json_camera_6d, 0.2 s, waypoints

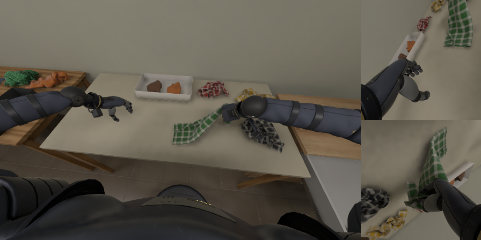R 276 -29 604, 58 -15 80, -75 27 60, 0, tips 18 52 119, 23 61 127, 3 52 124, -12 50 122, -27 51 109. L -291 -25 619, 0 57 82, -67 61 -43, 59, tips 14 -10 124, 21 -84 125, 4 -84 125, -13 -85 122, -28 -87 110. Base. Head 8 55. Camera 1465, 0 -57 -82
{"right": {"position": [0.276, -0.029, 0.604], "rotation": [0.308, 0.950, -0.041, -0.752, 0.270, 0.601], "gripper": 0.000, "thumb": [0.018, 0.052, 0.119], "index": [0.023, 0.061, 0.127], "middle": [0.003, 0.052, 0.124], "ring": [-0.012, 0.050, 0.122], "little": [-0.027, 0.051, 0.109]}, "left": {"position": [-0.291, -0.025, 0.619], "rotation": [0.746, 0.543, -0.385, -0.666, 0.612, -0.427], "gripper": 0.059, "thumb": [0.014, -0.010, 0.124], "index": [0.021, -0.084, 0.125], "middle": [0.004, -0.084, 0.125], "ring": [-0.013, -0.085, 0.122], "little": [-0.028, -0.087, 0.110]}, "base": [0.000, 0.000, 0.000], "head": [0.139, 0.960]}

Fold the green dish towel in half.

{"right": {"position": [0.279, -0.022, 0.612], "rotation": [0.330, 0.942, -0.058, -0.724, 0.292, 0.625], "gripper": 0.000, "thumb": [0.020, 0.074, 0.105], "index": [0.020, 0.034, 0.114], "middle": [0.005, 0.045, 0.120], "ring": [-0.012, 0.050, 0.122], "little": [-0.027, 0.050, 0.109]}, "left": {"position": [-0.291, -0.025, 0.619], "rotation": [0.746, 0.543, -0.385, -0.666, 0.612, -0.427], "gripper": 0.059, "thumb": [0.015, -0.010, 0.124], "index": [0.021, -0.084, 0.125], "middle": [0.004, -0.085, 0.125], "ring": [-0.013, -0.085, 0.122], "little": [-0.028, -0.087, 0.110]}, "base": [0.000, 0.000, 0.000], "head": [0.139, 0.960]}
